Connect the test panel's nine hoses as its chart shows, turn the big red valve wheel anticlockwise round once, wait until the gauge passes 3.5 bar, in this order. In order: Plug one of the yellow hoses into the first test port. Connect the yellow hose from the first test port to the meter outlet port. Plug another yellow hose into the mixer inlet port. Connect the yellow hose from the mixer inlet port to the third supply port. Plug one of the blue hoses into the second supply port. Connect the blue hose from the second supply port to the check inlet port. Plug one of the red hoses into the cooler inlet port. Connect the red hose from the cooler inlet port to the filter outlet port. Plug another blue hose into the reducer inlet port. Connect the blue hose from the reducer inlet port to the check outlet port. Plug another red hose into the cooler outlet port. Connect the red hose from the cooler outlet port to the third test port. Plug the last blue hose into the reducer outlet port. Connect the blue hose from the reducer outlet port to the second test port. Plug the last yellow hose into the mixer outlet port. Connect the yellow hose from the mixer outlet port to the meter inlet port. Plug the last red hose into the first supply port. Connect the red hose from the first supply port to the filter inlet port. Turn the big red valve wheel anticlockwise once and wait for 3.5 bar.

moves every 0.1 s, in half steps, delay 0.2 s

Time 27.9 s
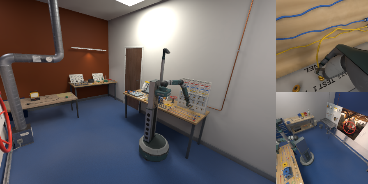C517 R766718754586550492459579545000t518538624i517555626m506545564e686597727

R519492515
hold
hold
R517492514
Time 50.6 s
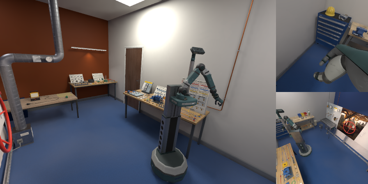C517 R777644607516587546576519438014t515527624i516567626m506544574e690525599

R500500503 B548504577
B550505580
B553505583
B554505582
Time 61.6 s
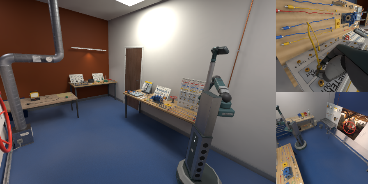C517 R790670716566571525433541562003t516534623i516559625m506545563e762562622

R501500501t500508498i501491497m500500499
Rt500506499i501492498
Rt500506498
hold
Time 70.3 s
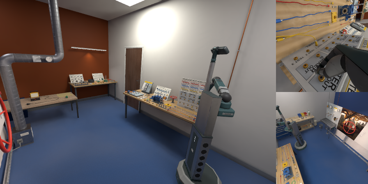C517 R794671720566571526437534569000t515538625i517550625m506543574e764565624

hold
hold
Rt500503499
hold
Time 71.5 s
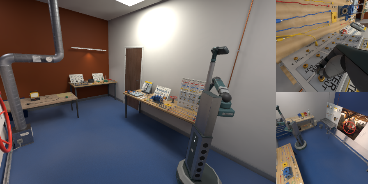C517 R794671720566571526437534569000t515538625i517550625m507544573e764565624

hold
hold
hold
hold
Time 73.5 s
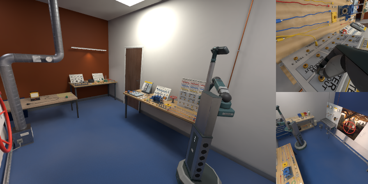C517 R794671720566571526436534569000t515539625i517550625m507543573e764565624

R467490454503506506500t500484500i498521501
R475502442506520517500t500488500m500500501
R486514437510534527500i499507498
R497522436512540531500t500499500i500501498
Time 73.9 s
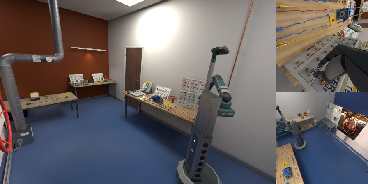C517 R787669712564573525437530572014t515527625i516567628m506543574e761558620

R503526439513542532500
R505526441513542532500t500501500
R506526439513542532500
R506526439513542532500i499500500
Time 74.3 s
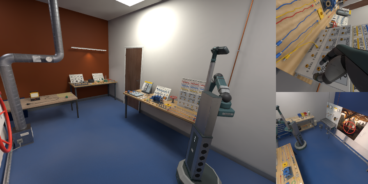C517 R786674698552584515458509590018t515524625i516570626m507543574e762553617

R506526439513542532500t500501500
R506528439516542532500
R506528439516542532500
R506528439516542532500
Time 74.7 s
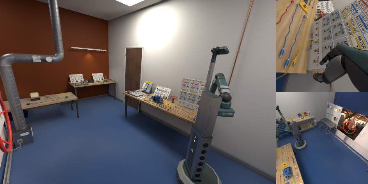C517 R786680684533594511489493599017t515525625i515570626m507543574e765552615

R506528439516540532500
R505528438516540532500
R506530439518540531500
R503544445519540532500
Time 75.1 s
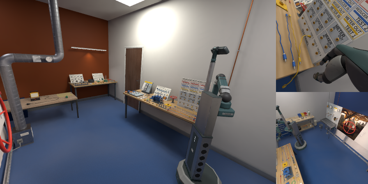C517 R786687671513598515523482595017t515525625i515570626m507543574e769554616

R498560453519538532500
R490580468519534532500
R486596480519530532500
R483604489518526531500
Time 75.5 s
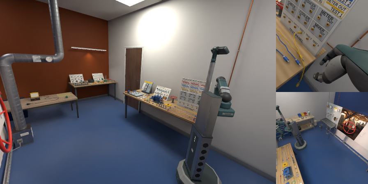C517 R785698661495596528555479581017t515525625i515570626m507543574e775563619

R483604492517524528500
R481604493517522528500
R480604492517522528500
R480602492516522529500
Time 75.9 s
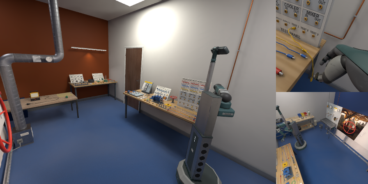C517 R781720659481588543574484566017t515525625i515570626m507543574e777589627

R484596493515520528500
R487580493512516522500
R489564495509512517500
R493544496507508513500
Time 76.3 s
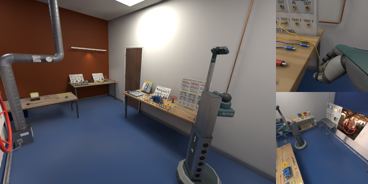C517 R776741658470577556585495552017t515525625i515570626m507543574e775615627

R497526497504506507500
hold
R500502500500500500500
hold
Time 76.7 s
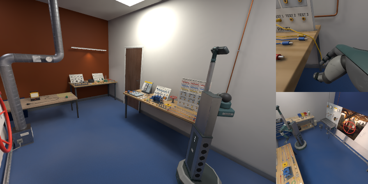C517 R775750658467572562588500547017t515525625i515570626m507543574e773627625

hold
R501500499
R501510499e500510500
R500526500e500526500
R500540500e500540500
R500548500e499548499
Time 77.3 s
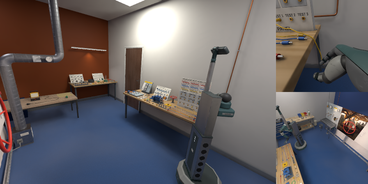C517 R775751658468572561588500547017t515525625i515570626m507543574e773628625

R500500500e501500501 B500500500
Re501476501
hold
hold
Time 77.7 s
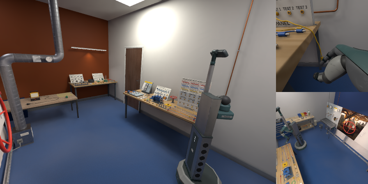C517 R775756658468572561588500547017t515525625i515570626m507543574e773634625

hold
hold
hold
R500498500
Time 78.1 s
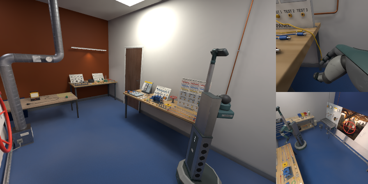C517 R775755658468572561588500547017t515525625i515570626m507543574e773633625

R500498500e501500504
Re503500506
Re503500506
Re502500507
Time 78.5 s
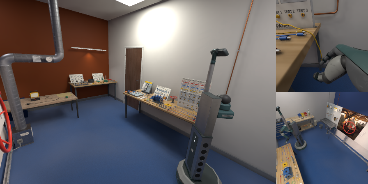C517 R775755658468572561588500547017t515525625i515570626m507543574e773633625

Re502502507
Re503500508
Re503500508
Re504502507
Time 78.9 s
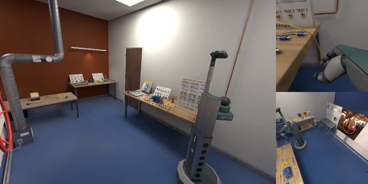C517 R775755658468572561588500547017t515525625i515570626m507543574e773633626

Re502500507
Re503502506
Re500502506
Re500502506
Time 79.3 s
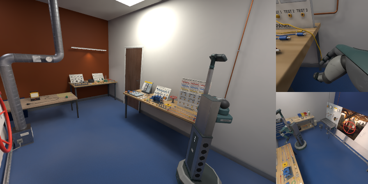C517 R775755658468572561588500547017t515525625i515570626m507543574e774633628

Re500502503
Re500502503
Re500502503
Re500502503
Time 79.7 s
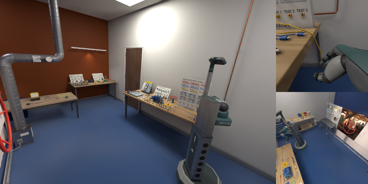C517 R775755658468572561588500547017t515525625i515570626m507543574e774633629

Re500502503
Re499502501
Re499502501
hold
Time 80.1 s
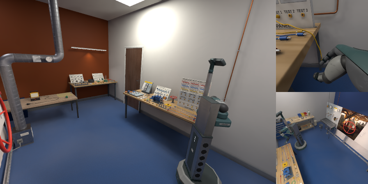C517 R775755658468572561588500547017t515525625i515570626m507543574e774633629

hold
Re501502501
Re501502501
Re501502501
hold
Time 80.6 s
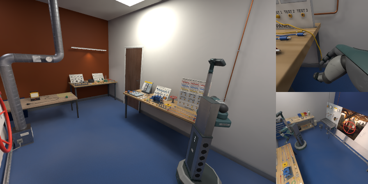C517 R775755658468572561588500547017t515525625i515570626m507543574e774633629

hold
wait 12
R506504506500502500500
R514510514501504501500
R522516521501504501500
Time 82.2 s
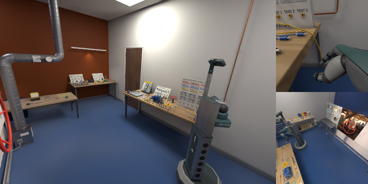C517 R775755658468572561588500547017t515525625i515570626m507543574e774633629

R529520525501506501500
R533522529501508504500
R537526533501508504500
R542526535503508503500
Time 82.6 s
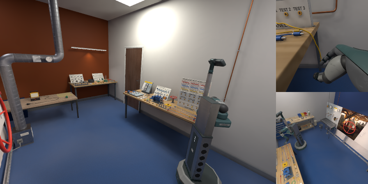C517 R779758662469571563590500544017t515525625i515570626m507543574e776636628

R539524532503508503500
R533520526501506501500
R527518521501504501500
R521512515501504501500
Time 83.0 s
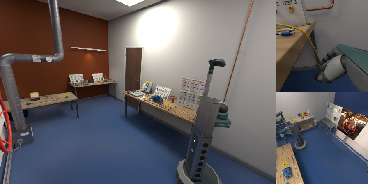C517 R787764670470569566592502539017t515525625i515570626m507543574e779641627

R514508508
R507504504
hold
hold
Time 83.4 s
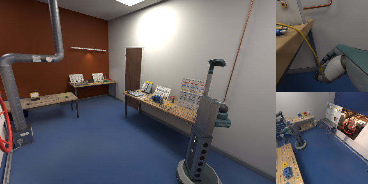C517 R791767674472568568593503536017t515525625i515570626m507543574e780644626

hold
R507506501500502500500
R514514503
R521522507500502500500
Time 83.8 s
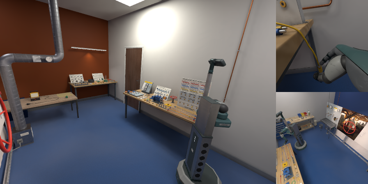C517 R792767674472568568593503536017t515525625i515570626m507543574e780645626

R524526509500504500500
R524530512
R520530514
R513526515
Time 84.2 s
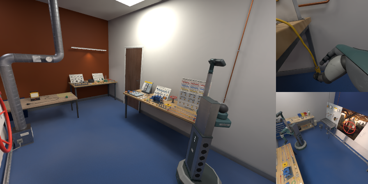C517 R797773677474568568594503534017t515525625i515570626m507543574e782651624

R503520514
R497516511500498500500
R499510510
hold
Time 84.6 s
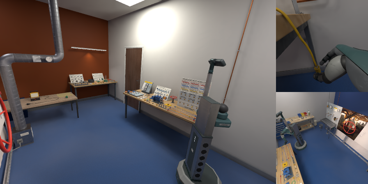C517 R798778680473568568594503534017t515525625i515570626m507543574e781655623

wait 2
Rt500505500i500495500
hold
Rt500505500i500495500
Rt500505500i500495500
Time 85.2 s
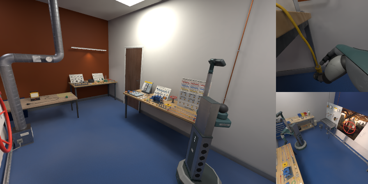C517 R798779681473568568594503534016t515526625i515569626m507543574e781657622

Rt500504500i501495500
Rt500505500i501495500
Rt500505500i501495500
Rt500503499i500496499
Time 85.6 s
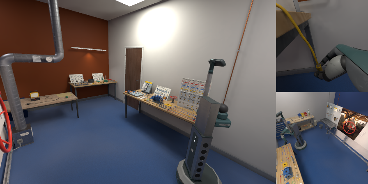C517 R798779681473568568594503534006t515532625i515563626m507543574e781657622

Rt501510497i502489496m500500498
Rt502517494i503482493m500500497
Rt502519492i503481492
Rt502520492i503481492m500500497
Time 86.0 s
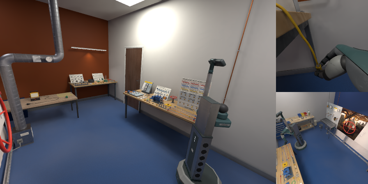C517 R798779681473568568594503534003t515534625i516560626m507544574e781657622

Rt502519493i503480493m500500497
Rm500500497
Rm500500497
hold
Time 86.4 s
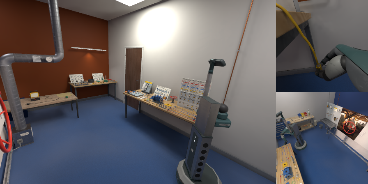C517 R798779681473568568594503534002t515535624i516559625m507544570e781657622

Rm500500497
hold
Ri504480492m500500497
hold
Rm500501497
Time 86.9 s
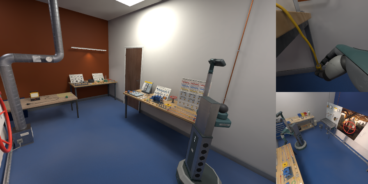C517 R798779681473568568594503534002t515534624i516559626m507544566e781657622

hold
hold
R503488497497496494500
R507474490493492487500
